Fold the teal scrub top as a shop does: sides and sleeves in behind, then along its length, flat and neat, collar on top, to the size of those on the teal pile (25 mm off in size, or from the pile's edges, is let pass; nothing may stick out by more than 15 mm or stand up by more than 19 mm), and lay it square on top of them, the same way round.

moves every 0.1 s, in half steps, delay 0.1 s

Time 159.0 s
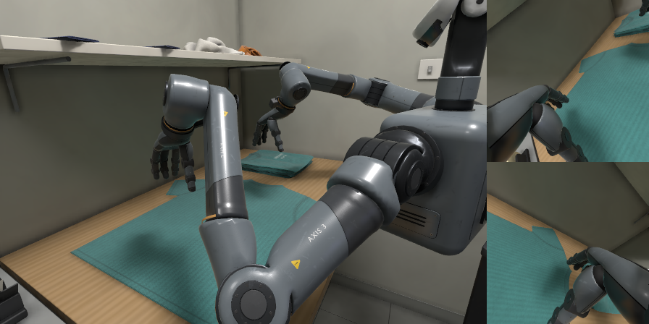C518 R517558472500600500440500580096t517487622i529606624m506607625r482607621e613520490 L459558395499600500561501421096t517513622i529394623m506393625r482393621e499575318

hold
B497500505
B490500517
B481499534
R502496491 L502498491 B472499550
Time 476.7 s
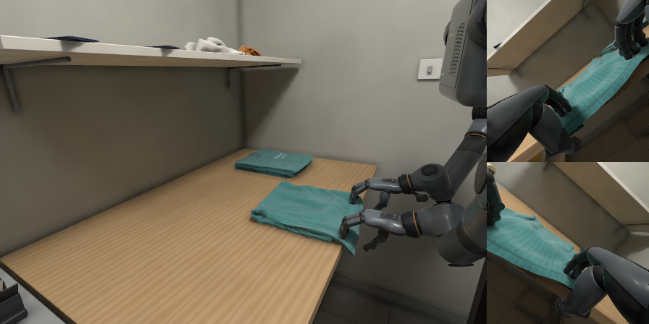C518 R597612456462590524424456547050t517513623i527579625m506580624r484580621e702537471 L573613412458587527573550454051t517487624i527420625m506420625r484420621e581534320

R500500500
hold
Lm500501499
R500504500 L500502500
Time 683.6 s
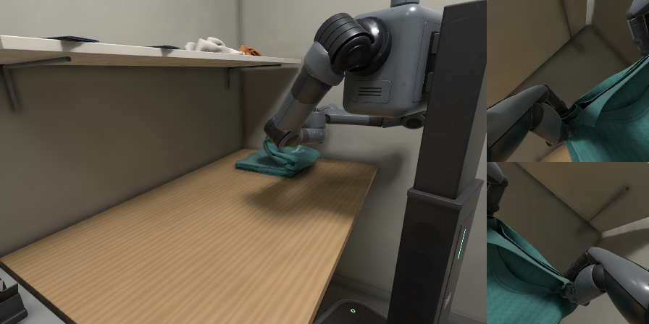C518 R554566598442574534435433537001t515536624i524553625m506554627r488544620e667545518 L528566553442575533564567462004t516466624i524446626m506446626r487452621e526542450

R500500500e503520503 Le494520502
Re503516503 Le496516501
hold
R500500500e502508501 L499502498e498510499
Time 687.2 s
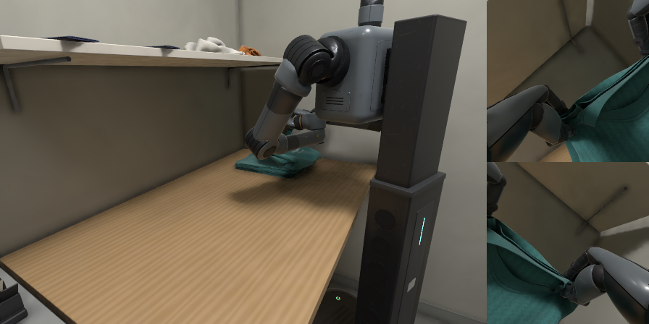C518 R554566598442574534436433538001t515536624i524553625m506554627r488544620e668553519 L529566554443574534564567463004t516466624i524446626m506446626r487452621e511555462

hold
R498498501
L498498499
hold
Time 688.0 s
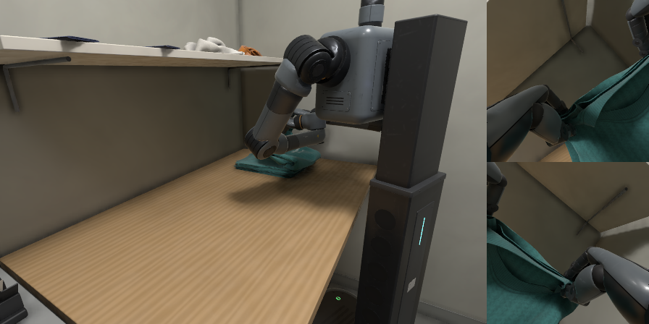C518 R554566598442574534436433538001t515536624i524553625m506554627r488544620e668553519 L528566553443574534564567463004t516466624i524446626m506446626r487452621e511555462

hold
R495504503499500498500 L493506504499500498500
R486512508497500495500 L486512508497500495500e508508490
R478518512496500493500 L480518511496500493500e512514482
R477518514496500493500 L477520514496500491500e507510488
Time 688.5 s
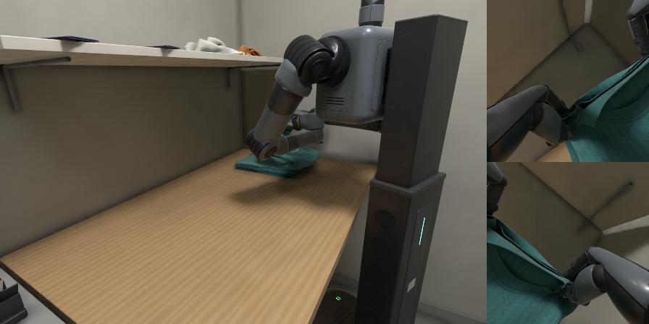C518 R552568599444576533434435539001t515536624i524553625m506554627r488544619e667553521 L527568555444576533566564462004t516466624i524446626m506446626r487452621e511555461

R475522515494500491500 L473522515496500491500
R472524518493500489500 L471524516493500489500
R470526518495498487500 L471528516493500487500
R470528518495498487500 L469528516493500487500
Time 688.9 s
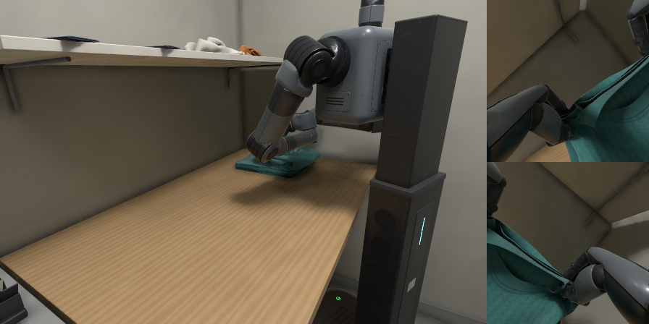C518 R547573603450582529430442541001t515536624i524553625m506554627r488544619e661554526 L521573558450582529571557459004t516466624i524446626m506446626r487452621e512556459

R470528518492500486500 L469528516493500487500
R469528516492500486500 L470528518493500487500
R469528516493500487500 L472528518494498485500
R471528516493500487500 L473528515494498485500
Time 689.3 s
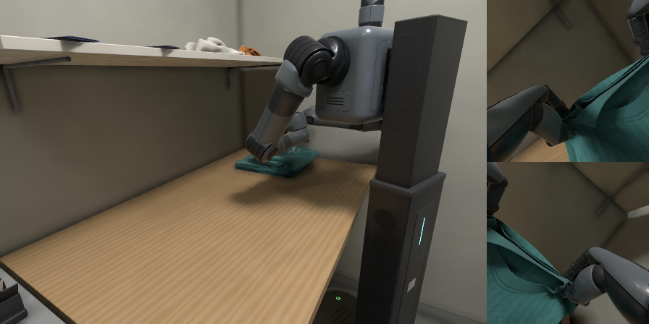C518 R540580606459588524424452544001t514536624i524553625m506554627r488544619e654554533 L515580562458588524576548456004t516466624i524446626m506446626r487452621e511556459

R473526515492498486500 L474526513493500487500
R477524514493498487500 L476524512493500487500
R480522511493500489500 L480522511495500487500
R482520511495500489500 L484520510495500489500
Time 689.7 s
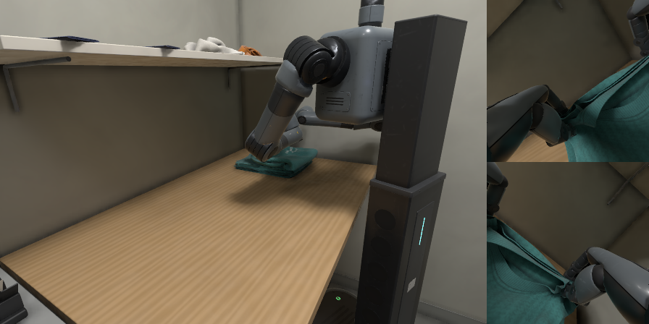C518 R535586610467593519420462546001t514536624i524553625m506554627r488544619e646552540 L510586565468593519581537454004t516466624i524446626m506446626r487452621e511556460

R484516508496500491500 L486516508496500491500
R487512507496500493500 L487512507496500493500e493492506
hold
R498500501499500498500
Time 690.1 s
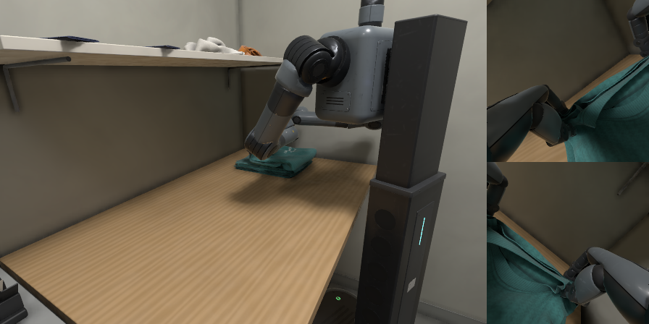C518 R532589611473595516417469547001t514536624i524553625m506554627r488544619e640550543 L507589567473595516583531453004t516466624i524446626m506446626r487452621e511555461

hold
hold
hold
hold
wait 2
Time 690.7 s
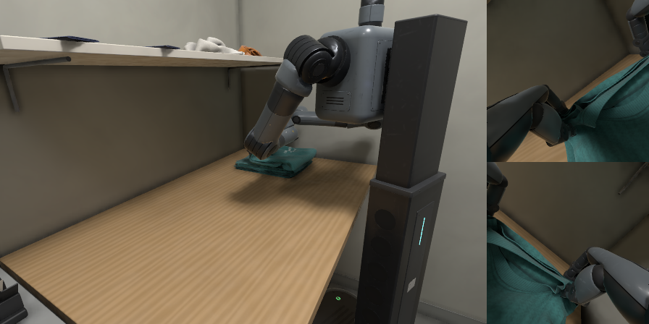C518 R532589611473595515417469547001t514536624i524553625m506554627r488544619e640550544 L507589567473595516583531453004t516466624i524446626m506446626r487452621e511555461

R500504500499500498500 L498504501499500498500
R498508501497500497500 L498508501497500497500
R496512501497500495500 L496512501496500493500
R495514503496500493500 L496512501496500493500
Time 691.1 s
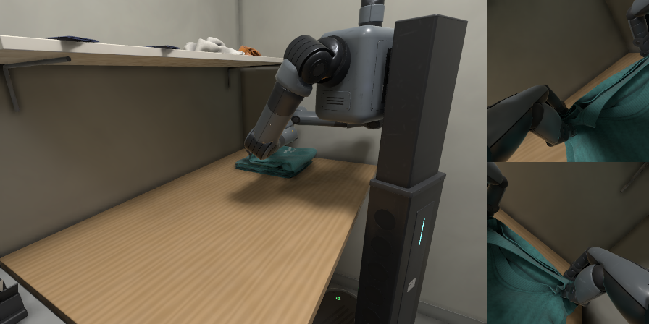C518 R532590611475596514417471547001t514536624i524553625m506554627r488544619e639550544 L507590567475596514583529453004t516466624i524446626m506446626r487452621e511555461

R495514503496500493500 L496514501496500493500
R496512501496498493500 L498514501496500493500
R498512501496498493500 L498512501496500493500
R496508501497500495500 L498508501497500495500
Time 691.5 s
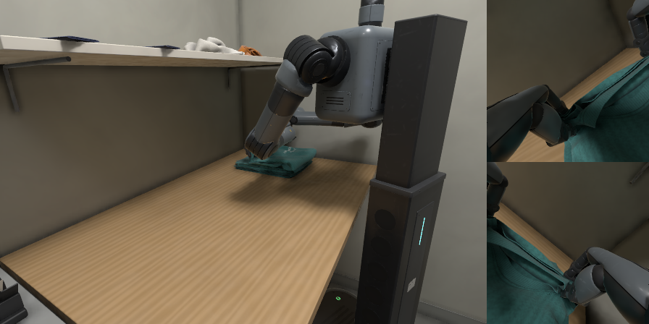C518 R531593612480597511415477548001t514536624i524553625m506554627r488544619e637549546 L506593567480597512585523452003t516466624i524446626m506446626r487452621e511555462

R498506501 L498506501
hold
hold
hold
R497500503t507539481i498480490m500485492r500501500 L498500501t506462482i498525488m500512493r500498500
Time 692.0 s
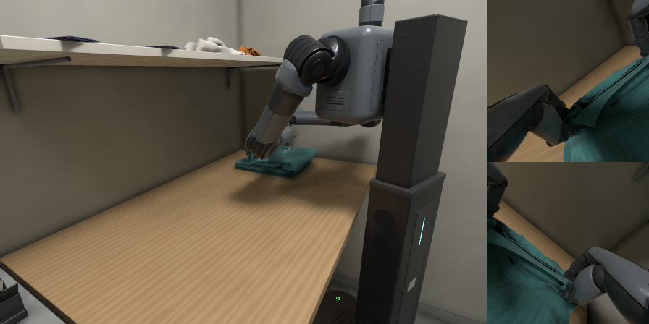C518 R531594612482598510415479548001t514536624i524553625m506554627r488544619e635548546 L506594567482598511585521452004t516466624i524446626m506446626r487452621e511555462

R493500504t504518493i500496497m500500497r499508501 L495500503t503482493i499507496m500499497r499488501
R491500504t502491500i502517501m500516500r498526503 L491500504t501507499i501486499m500487499r498478501
R493500504t502481500i502519500m500519499r497529503 L491500504t501516500i502479500m500484499r498477500
R493498504t502478500i502520499m500516498r498521500 L493500504t501521501i502479499m500483499
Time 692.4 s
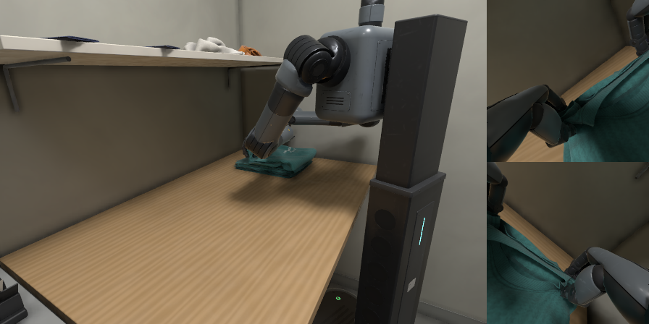C518 R530594613482598510415479548012t516534623i525562626m506563626r486560622e634548547 L505594568482598510585521452011t517467623i525439625m506438625r486436622e511554462

R493498504m500511498 L493498504i501486499m500487500r499491499
R493498504t500495499i500505499m500505499r500504499 L493496504t500505500i500496499m500494500
R493498504t500501500i500499500m500502500 L493498504i500501500
R493498504i500498500 L493498504t499498500
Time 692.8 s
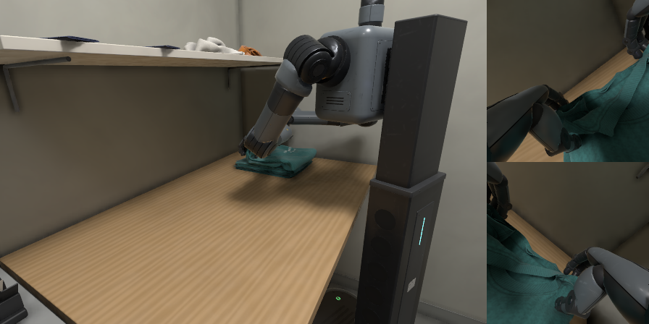C518 R528594614482598510415479548044t517516623i526577624m506576624r485575621e632547548 L503594569482598510585521452045t517484624i526423625m506424625r485424621e511554463

R492498502t500501500 L493498504
R492498502 L493498504
R495498503 L495498503
R497498503
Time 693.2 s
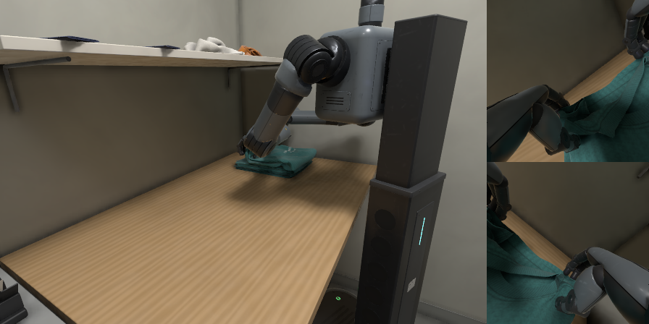C518 R527593614482598510415479548042t517518623i526576624m506576624r485576621e631547548 L502593569482598510585521452042t516483624i526424625m506424625r485424621e510554464

L498500501
hold
hold
hold
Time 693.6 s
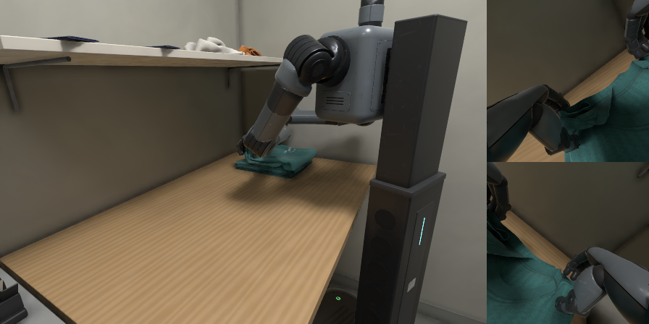C518 R527593615482598510415479548042t517517623i526576624m506576624r485576621e630547548 L501593570482598510585521452042t516482624i526424625m506424625r485424621e510553464

hold
hold
L502498499
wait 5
R502494499 L499502502
R502490499 L496506507
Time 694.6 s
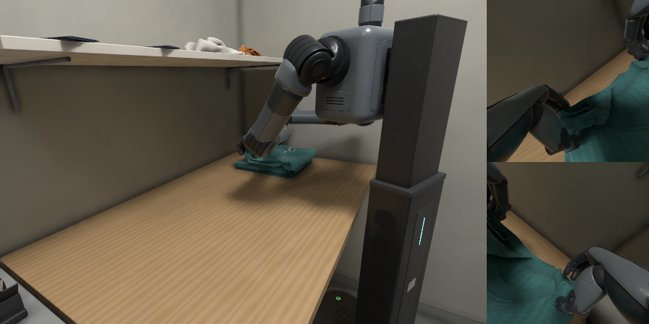C518 R527593615482598510415479548042t517517623i526576624m506576624r485576621e630547548 L501593570482598510585521452042t516482624i526424625m506424625r485424621e510553464

R502488501 L494504510
R501486502 L495502512
R501484502 L491502513
R502484501 L488502511
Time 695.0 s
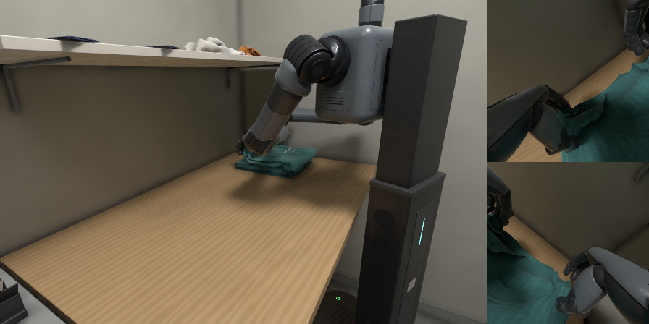C518 R527590615482598510415479548042t517517623i526576624m506576624r485576621e631546549 L500594572482598510585521452042t516482624i526424625m506424625r485424621e510553465

R503486503 L488500511
R503486503 L489500513
R503486503 L489500515
R505488503 L489500515
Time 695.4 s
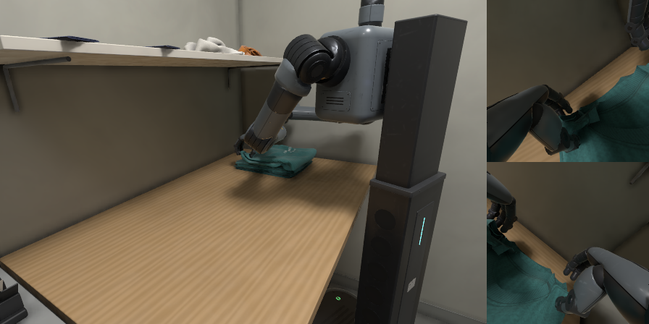C518 R527587615482598510415479548042t517517623i526576624m506576624r485576621e631545550 L498594575482598510585521452042t516482624i526424625m506424625r485424621e510551468

R504490501 L490498517
R504490501 L490498517
R505490503 L488498518
R505490503 L488498518
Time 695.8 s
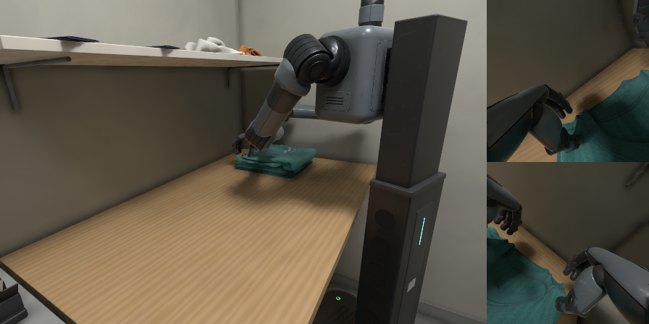C518 R528585616482598510415479548042t517517623i526576624m506576624r485576621e633545550 L495594578482598510585521452042t516482624i526424625m506424625r485424621e511550471

R507490502 L490498517
R507490502 L490498517
R507490502 L488496518
R507492502 L488498516
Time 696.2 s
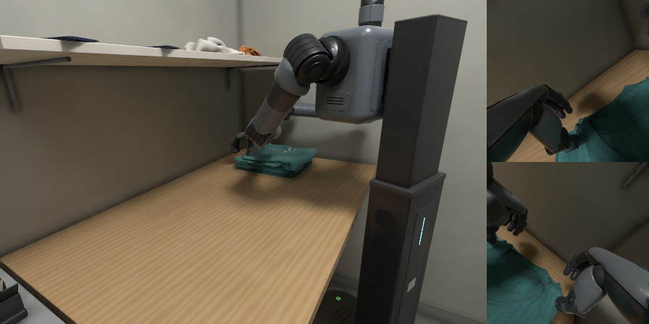C518 R530583616482598510415479548042t517517623i526576624m506576624r485576621e634544551 L493594583482598510585521452042t516482624i526424625m506424625r485424621e512547475

R508494500 L487498512
R508494500 L487498512
R509494502 L487498514
R509494502 L487498514e495486514
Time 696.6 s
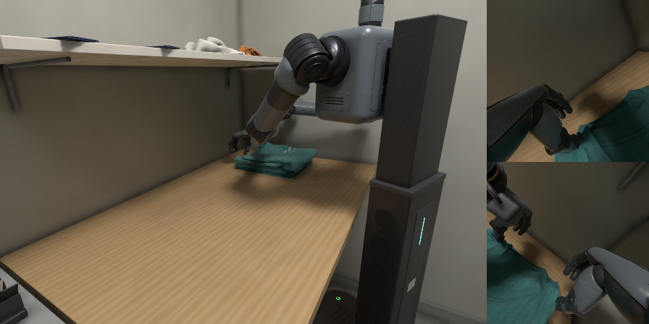C518 R531581617482598510415479548042t517517623i526576624m506576624r485576621e635544551 L490594585482598510585521452042t516482624i526424625m506424625r485424621e512545477

R509496502 L488496511
R507496502 L488498509
R506498500 L488498509
R506498500 L488498509
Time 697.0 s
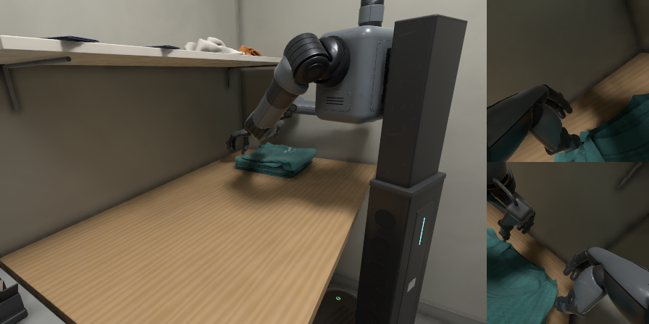C518 R533580617482598510415479548042t517517623i526576624m506576624r485576621e637543551 L487593588482598510585521452042t516482624i526424625m506424625r485424621e511543480

R508498500 L489496507
R506498500 L491496506
hold
L498500501
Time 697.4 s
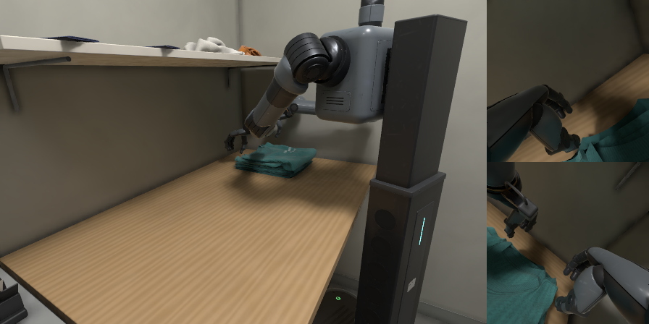C518 R534580617482598510415479548042t517517623i526576624m506576624r485576621e638543551 L485592590482598510585521452042t516482624i526424625m506424625r485424621e511541482

R500500500
hold
Rt500497500i500504500m500503500r500504500 Lt500503500i500497500m500498500r500498500
R499498498t500491500i501509500m500509500r499509500 L500494500t500508500i501492500m500492500r499492500
R499496498t500486500i501514500m500514500r499514500 L499486498t500513500i501487500m500487500r499487500
R497494497499502498500t500487500i501512500m500512500r499512500 L501480498t500513500i501487500m500487500r499487500
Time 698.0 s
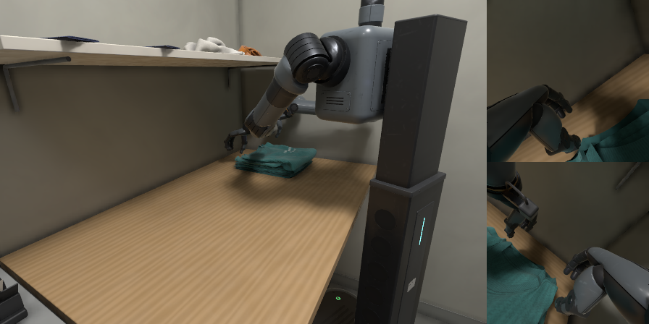C518 R534580617482598510415479548049t517515623i527579624m506580625r484580621e638543551 L485592590482598510585521452047t516485624i526421625m506421625r485421621e511541482

R497492497499504498500t500492500 L503478497
R495490495 L505474495
R497492495500502500500 L504472493500502500500
R495490495500504500500 L506474492
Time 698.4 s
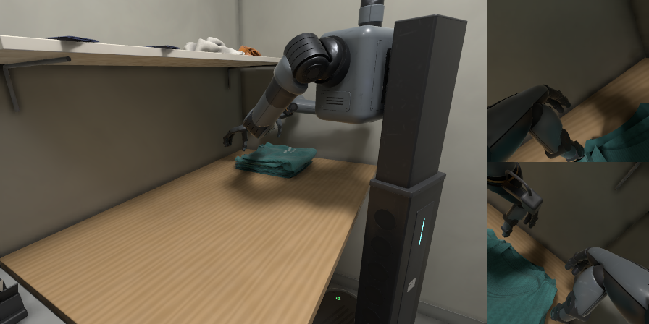C518 R534579617483598510416480550073t517502623i528591624m506591625r483591621e637543551 L486587589482598510585521452072t516497624i528409625m506409625r483409621e510541481

R495490495 L510474489500504500500
R495488495499504498500 L515474486499504498500
R497490495 L518476481499504498500
R495490495499504498500 L521476476500506500500
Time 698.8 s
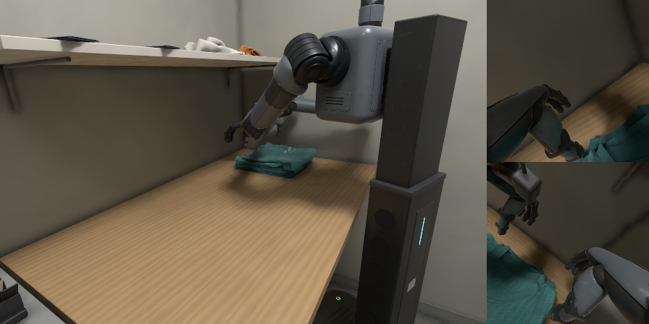C518 R533577616484598510417481552073t517502623i528591624m506591624r483592621e637544551 L488582587483598511584520450073t516498624i528409625m506408625r483408621e508543478

R495490495 L526476473498506499500
R494488493500504500500 L529476470498506499500e488510476
R497488495 L533480467499506498500
R497490495499502498500 L535482466498506499500
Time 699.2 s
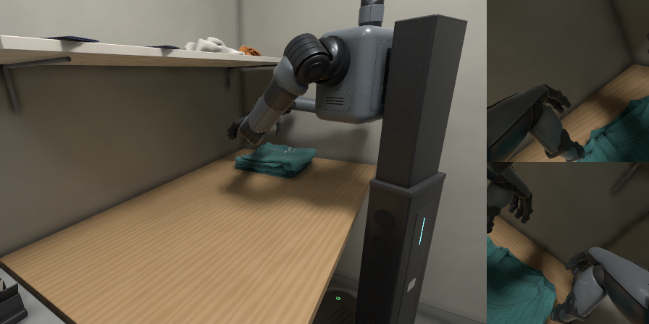C518 R532574615485598510418481554073t517502623i528591624m506591624r483592621e636544551 L493576581484598511582520446073t516498624i528409625m506408625r483408621e506546473

R497492495499504498500 L535484466498506499500
R495492495 L533486469498508499500
R497494497500502500500 L531490469498506499500
R497494497 L526492473499504498500
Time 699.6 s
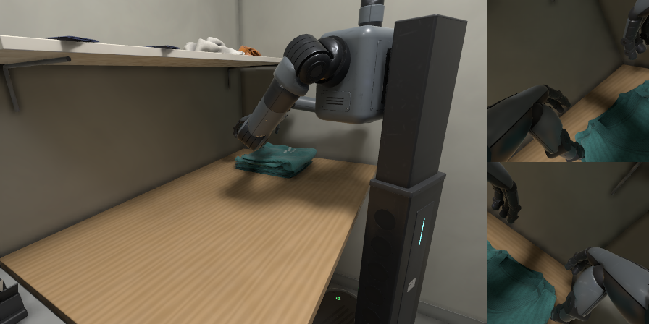C518 R531572614486598510419482556073t517502623i528591624m506591624r483592621e635544551 L501573573485598511579518441073t516498624i528409625m506408625r483408621e505549467

R498494499500502500500 L521494478499504498500
L511496487
hold
L500500500
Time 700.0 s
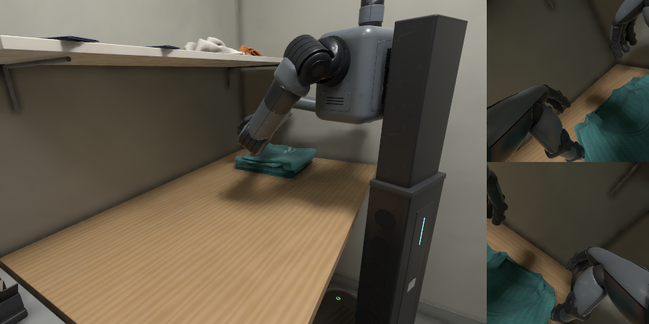C518 R530571613486598511420482557073t517502623i528591624m506591624r483592621e634544551 L505571569487598511577518439073t516498624i528409625m506408625r483408621e505551463

hold
B499500500
B491500498
B476500494
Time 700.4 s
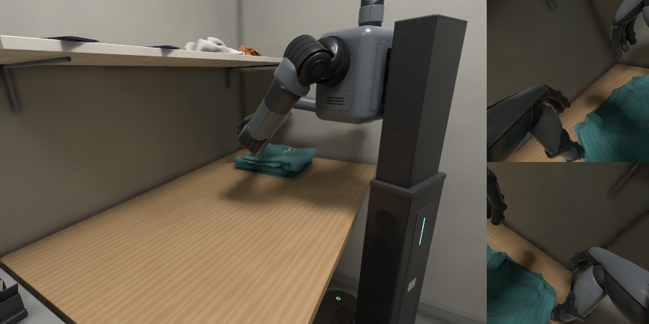C518 R530572613486598511420482557073t517502623i528591624m506591624r483592621e634544551 L505572568487599511578517439073t516498624i528409625m506408625r483408621e505551463

R505496495500500500500 B461500489
B451501486
B449501486
B454501488
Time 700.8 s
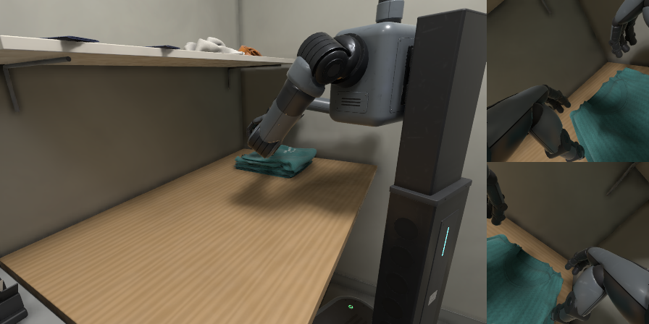C518 R546572601486599511422483560073t517502623i528591624m506591624r483592621e645544538 L519572557487599511576517437073t516498624i528409625m506408625r483408621e514551453

B466500493
B482500497
hold
hold
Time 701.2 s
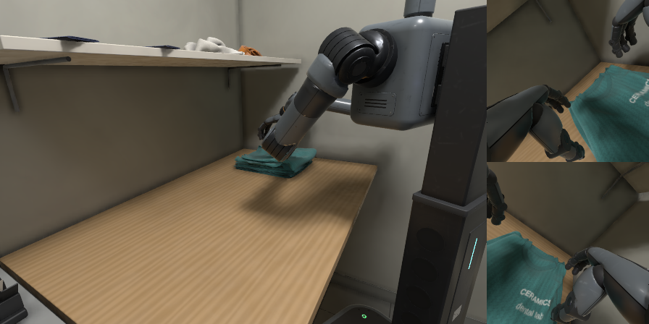C518 R556571591486598511423482561073t517502623i528591624m506591624r483592621e656544524 L529571548487598512574518435073t516498624i528409625m506408625r483408621e523551443

hold
hold
hold
B494500498
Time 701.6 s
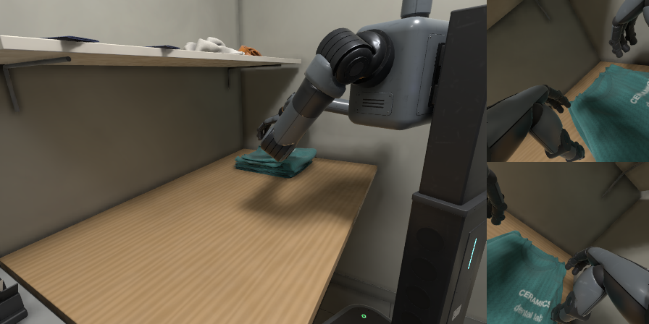C518 R556571592486598511423483561073t517502623i528591624m506591624r483592621e656544524 L528571548487598512574517435073t516498624i528409625m506408625r483408621e523551443

B480500493
B465500488
L508492490 B456501484
B457501483
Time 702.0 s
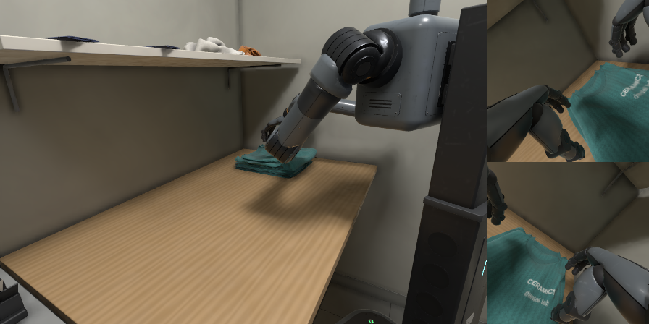C518 R564573586487599511424483563073t517502623i528591624m506591624r483592621e662544517 L535573543488599511573516434073t516498624i528409625m506408625r483408621e527551438

B466501487
B481500495
hold
hold
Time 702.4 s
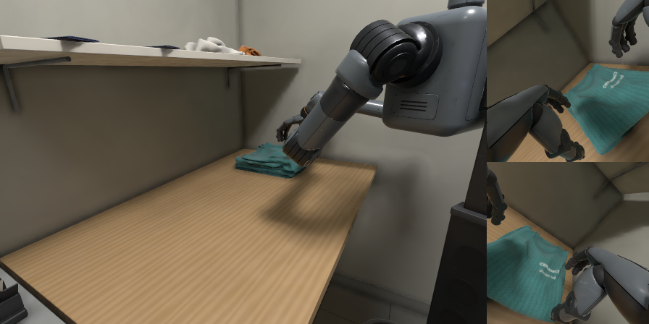C518 R578570574487598512427482565073t517502623i528591624m506591624r483592621e673544503 L548570532488598513570518431073t516498624i528409625m506408625r483408621e536551429

hold
hold
hold
hold
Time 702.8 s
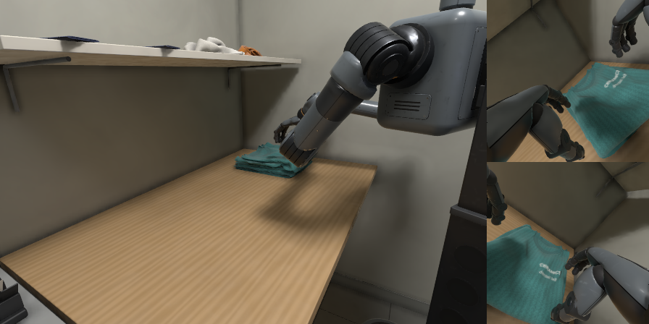C518 R576571575487598512426482565073t517502623i528591624m506591624r483592621e673544503 L546571534488598513571517432073t516498624i528409625m506408625r483408621e535551429

hold
hold
hold
hold
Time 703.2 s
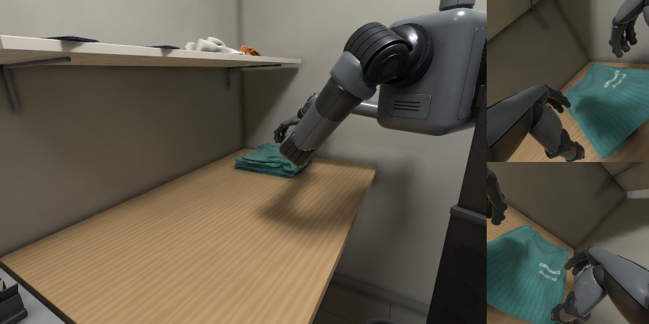C518 R576572576487599512426483565073t517502623i528591624m506591624r483592621e673544503 L546572534488599512571517431073t516498624i528409625m506408625r483408621e535551429

B505500502
B517500505
B531500510
B544501515
